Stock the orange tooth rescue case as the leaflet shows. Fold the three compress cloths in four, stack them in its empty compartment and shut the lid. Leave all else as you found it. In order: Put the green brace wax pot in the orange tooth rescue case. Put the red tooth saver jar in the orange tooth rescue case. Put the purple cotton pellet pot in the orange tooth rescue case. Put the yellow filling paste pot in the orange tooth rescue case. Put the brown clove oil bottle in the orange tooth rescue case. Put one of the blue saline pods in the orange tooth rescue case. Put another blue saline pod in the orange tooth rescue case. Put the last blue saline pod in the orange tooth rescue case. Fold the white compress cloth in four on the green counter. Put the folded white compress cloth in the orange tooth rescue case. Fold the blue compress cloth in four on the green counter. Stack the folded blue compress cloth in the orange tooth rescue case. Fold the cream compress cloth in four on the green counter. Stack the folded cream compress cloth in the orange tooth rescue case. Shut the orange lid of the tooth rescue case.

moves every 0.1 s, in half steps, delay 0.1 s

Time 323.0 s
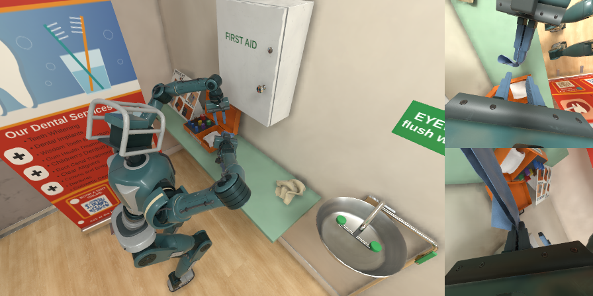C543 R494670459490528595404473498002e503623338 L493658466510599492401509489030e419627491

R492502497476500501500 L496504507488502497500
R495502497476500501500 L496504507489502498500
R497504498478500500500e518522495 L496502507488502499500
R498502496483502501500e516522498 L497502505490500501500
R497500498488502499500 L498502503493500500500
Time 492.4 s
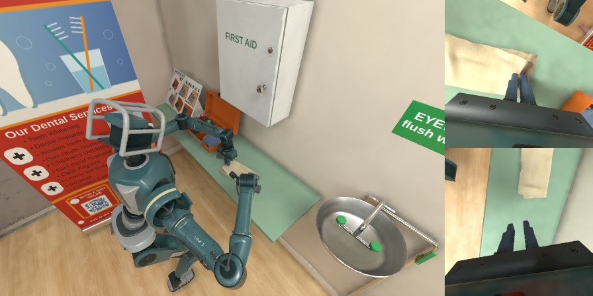C543 R529704394519588544536452580019e501669298 L500724454500600500426500567008e437674494

hold
L501502498
L504506498
L506510494
L507514493500502500500
L507514493
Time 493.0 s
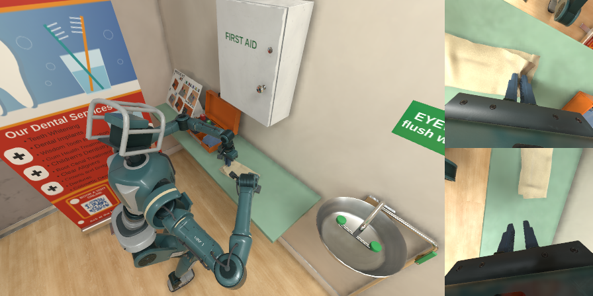C543 R529704394519588544536452580019e501669298 L501726453500600500426500567008e438674493

L506514494
L506512494
L505508496
hold
hold
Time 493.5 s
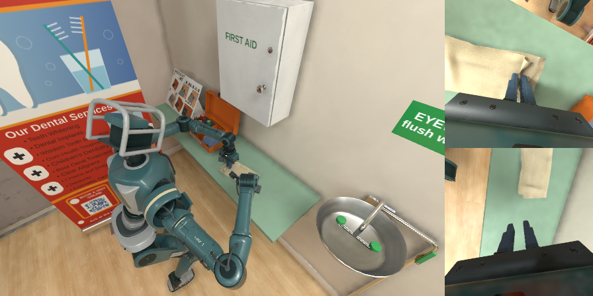C543 R529704394519588544536452580019e501669298 L503729452500600500427500568008e439676491

hold
L500500500500500500516
hold
hold
hold
hold
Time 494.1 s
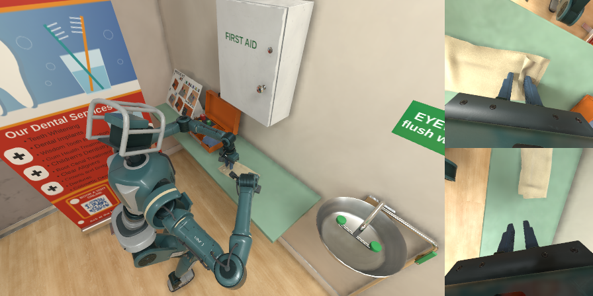C543 R529704394519588544536452580019e501669298 L503729452500600500427500568024e439676491

hold
L500498500
L499496502500500500507
L496492502
L496490502500502500508
L497492505
L496494507500502500507
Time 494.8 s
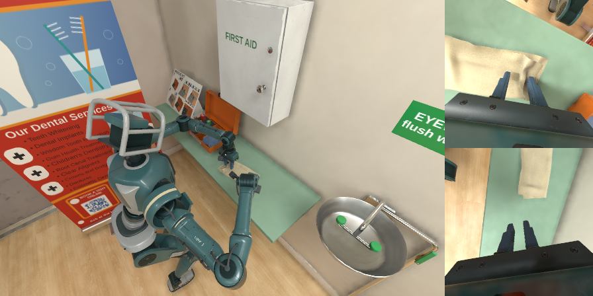C543 R529704394519588544536452580019e501669298 L502727452500600500427500569037e439675492

L494494508500502500500
L494496508500502500500
L496498509500502500500
hold
L499500502
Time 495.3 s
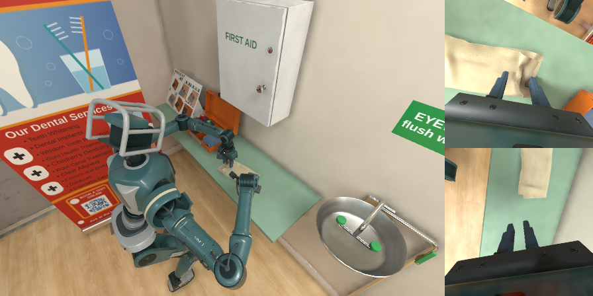C543 R529704394519588544536452580019e501669298 L501726455500600500428500570044e437675494

L500500500500500500503
hold
hold
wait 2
L499502502
L498506506
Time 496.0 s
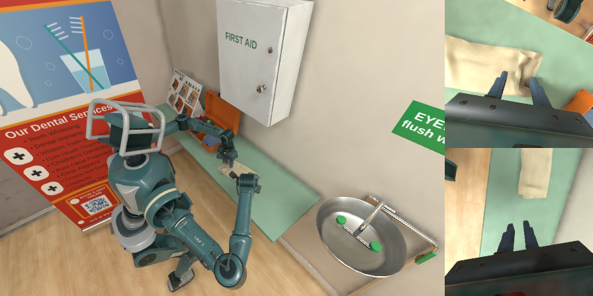C543 R529704394519588544536452580019e501669298 L501726455500600500428500570047e437675494

L501512510
L501516510502498501500
L500518507
L499518504
L501516503
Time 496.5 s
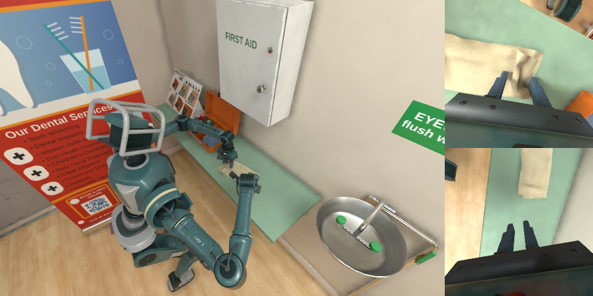C543 R529704394519588544536452580019e501669298 L501730457500600501428499569047e437677495

L502510501
hold
L500502500
hold
L500500500
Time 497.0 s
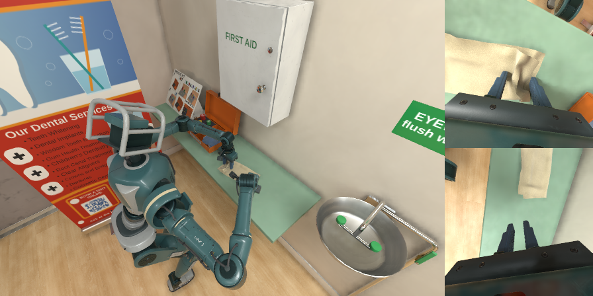C543 R529704394519588544536452580019e501669298 L501732457500600500428499569047e437678494

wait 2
L500502500
L500506500
L500508500
L500508500
L500508500500500500497
L500508500500500500496
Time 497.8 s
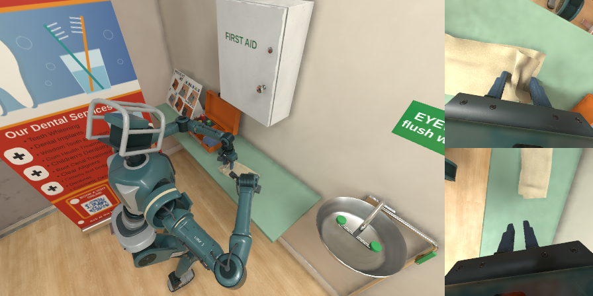C543 R529704394519588544536452580019e501669298 L501733457500600500428500569047e437678494

hold
L499508502500500500497
hold
L499508502500500500496
hold
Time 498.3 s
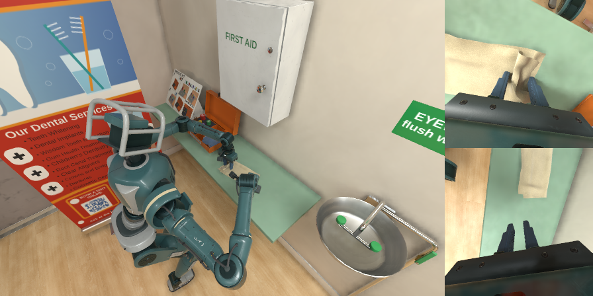C543 R529704394519588544536452580019e501669298 L501733457501600500428500569036e436679495

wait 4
L499506502
hold
hold
L500508500
L500508500501500503495
hold
L499508502500500500500
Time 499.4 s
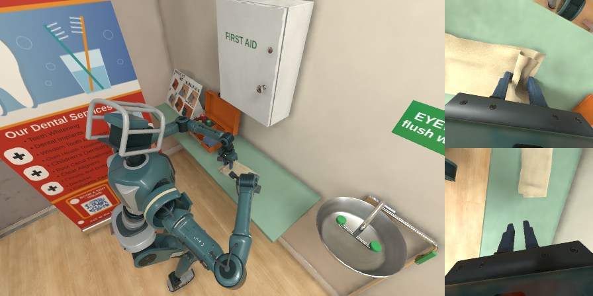C543 R529704394519588544536452580019e501669298 L501733457500600500428500569036e437679494

hold
hold
hold
hold
hold
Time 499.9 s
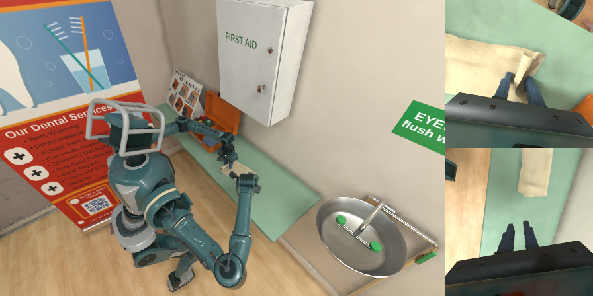C543 R529704394519588544536452580019e501669298 L501733457501600500428500569031e436679495

L499506502502500501494
hold
L498508499
hold
L499508502499500502495
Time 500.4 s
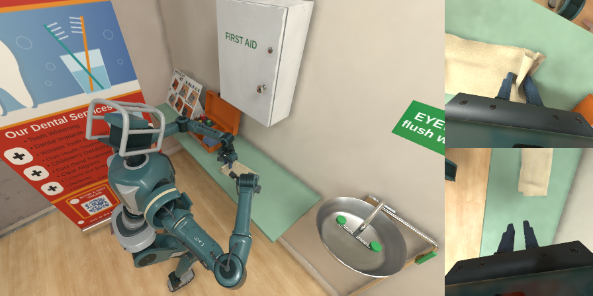C543 R529704394519588544536452580019e501669298 L501733457501600501428500569025e436679495

hold
hold
hold
L497508501502500501495
hold
hold
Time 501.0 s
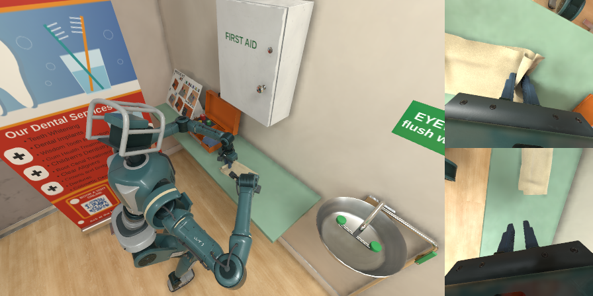C543 R529704394519588544536452580019e501669298 L501733457501600500428500569016e436679495

hold
L499508502499500502492
L499508502499500502492
hold
hold
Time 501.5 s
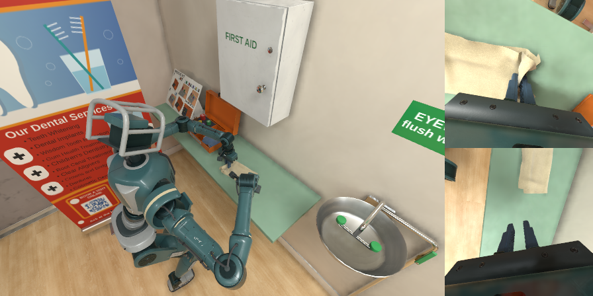C543 R529704394519588544536452580019e501669298 L501733457500600500428500569006e436679495

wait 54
L500506500
L500504500
hold
L500504500500500500495
hold
hold
hold
hold
L498504499500500500514
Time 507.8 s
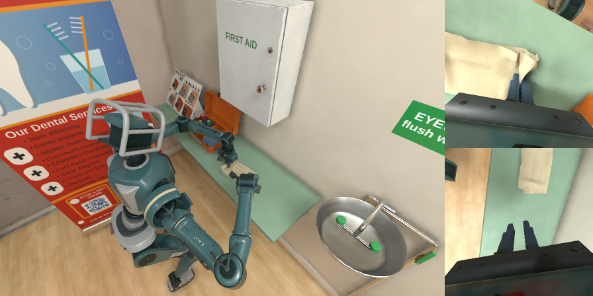C543 R529704394519588544536452580019e501669298 L501733457500600500428500569002e436679495

L498504499500500500508
hold
L499504502
L499504502502500501495
L500504500502500501495
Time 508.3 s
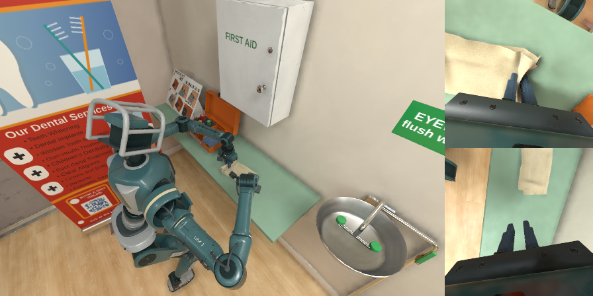C543 R529704394519588544536452580019e501669298 L501733457500600500428500569003e436679495

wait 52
L500502500
hold
L500500500
hold
hold
hold
L500498500
L500494500
L501486498
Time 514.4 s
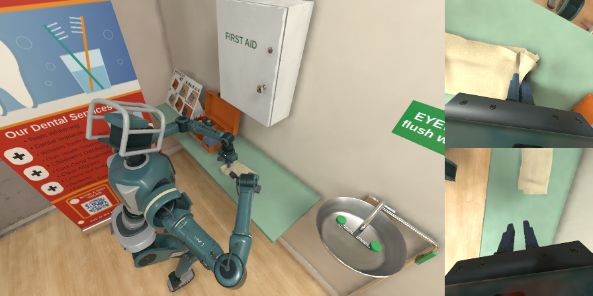C543 R529704394519588544536452580019e501669298 L501732457500600501428500569003e437679494

L501480498
L502476497
L502476497497498501500
L502476497
L503478499
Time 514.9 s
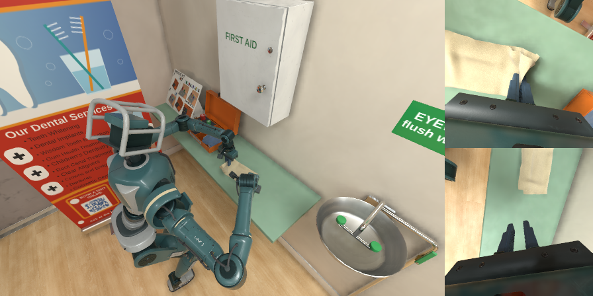C543 R529704394519588544536452580019e501669298 L502726456500600499427500569003e437676494

L503482499
L501490498
L501496498
hold
L500500500
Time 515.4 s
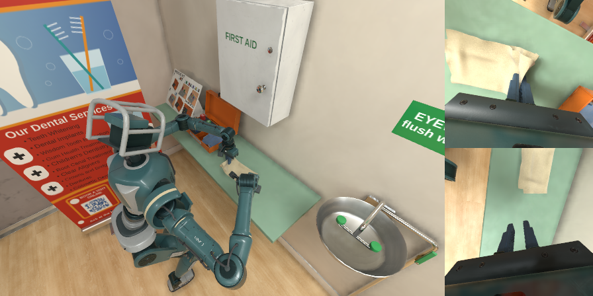C543 R529704394519588544536452580019e501669298 L502724456500600499427500569003e437675494

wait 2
L501496498
L502490497500502500500
L506480494
L508472491500504500500
L511466491500506500500
L512460489503506499500
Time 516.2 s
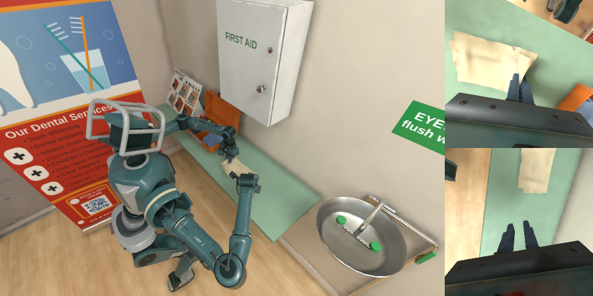C543 R529704394519588544536452580019e501669298 L503720455500600499428500570003e439673492

L511458488503506499500
L509458489500506500500
L508458491500508500500
L508458491501510498500
L507458490502514497500e506470487
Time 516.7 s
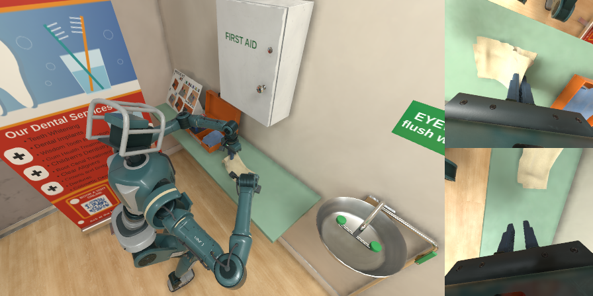C543 R529704394519588544536453580019e501669298 L506708452500600501434500575003e442666487

L507458490503518495500e502468489
L506456492505520496500
L506458492505518496500
L506460492502516497500
L504466493502514497500
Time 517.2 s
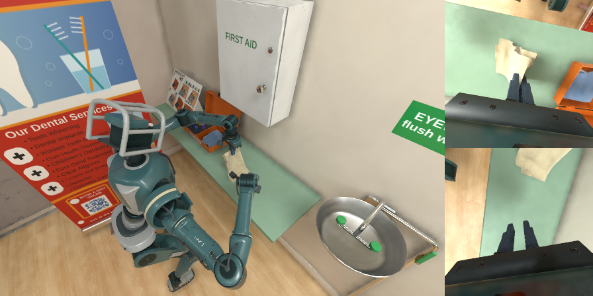C543 R529704394519588544536452580019e501669298 L508696449504600504446499584003e443659484

L502476497501510498500
L501486498501506498500
L500494500
hold
hold
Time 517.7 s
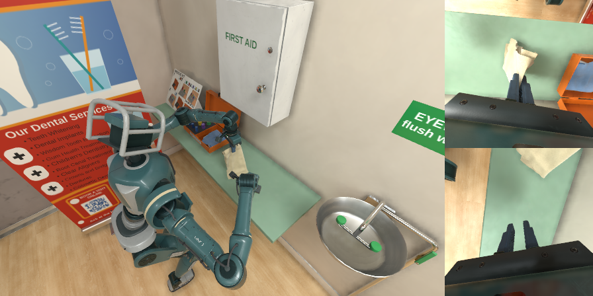C543 R529704394519588544536452580019e501669298 L508692449506600504452499588003e443657483

hold
hold
L500500500502502501500
L500496500502504501500
L497490501501506498500
L495482504502510497500
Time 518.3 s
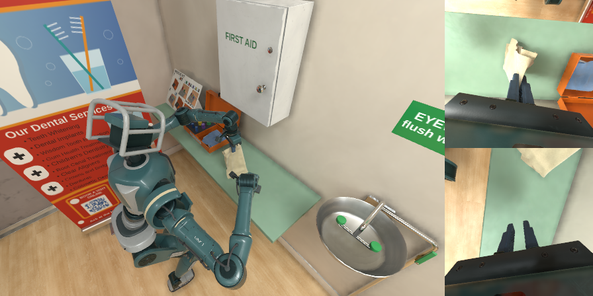C543 R529704394519588544536452580019e501669298 L508691449505600505454498589003e443656483

L493474507505516496500e488472507
L489466509507522497500e484460506
L486464510507524497500e483464508
L487466513507524497500
L486468514507524497500
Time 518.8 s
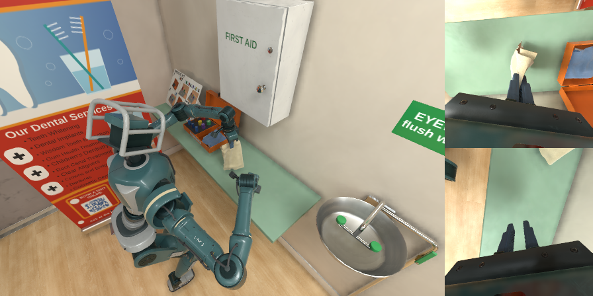C543 R529704394519588544536452580019e501669298 L505683451510599508469495595003e439649485

L486472514507524497500e478474514
L484476516507524497500e476470515
L483478518507524497500e476476518
L482480519508524498500
L480480523507524500500
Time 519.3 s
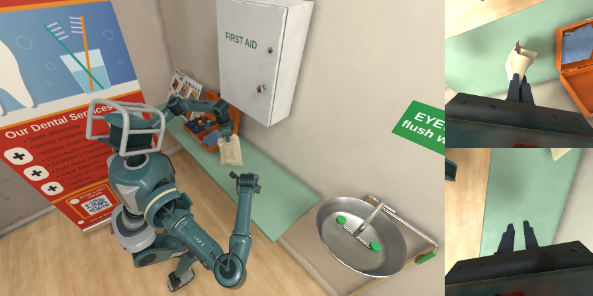C543 R529704394519588544536452580019e501669298 L502677455514598511489490599003e434644489

L479482524507524500500
L478484526507524500500
L477486528508524498500e468484522
L477486530508524498500e461476522
L476488529507524500500e463484523
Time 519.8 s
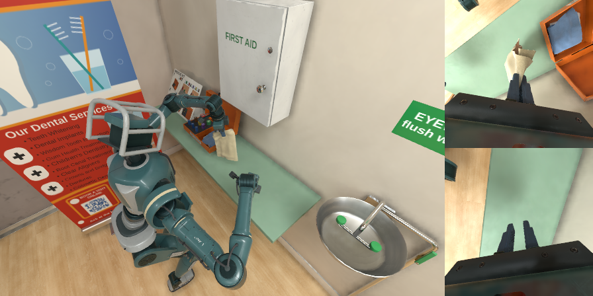C543 R529705394519588544536453580019e501669298 L496673461518597515511483598003e428641494

L476490529507524500500e467494524
L476494532507524500500
L475494534507524500500
L474496535509522501500
L473496537508522503500
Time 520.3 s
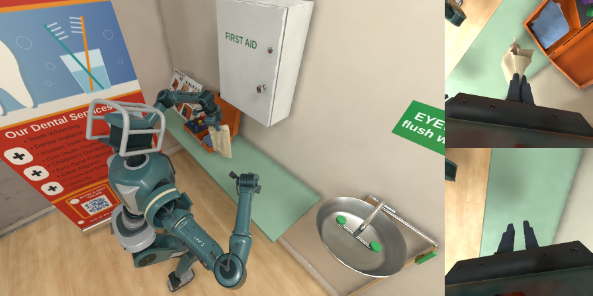C543 R529704394519588544536452580019e501669298 L489670470523596517534476591003e417640502

L473496537508520503500
L471498540506520502500
L469498542507522500500
L471498543509522501500
L471498540508520503500
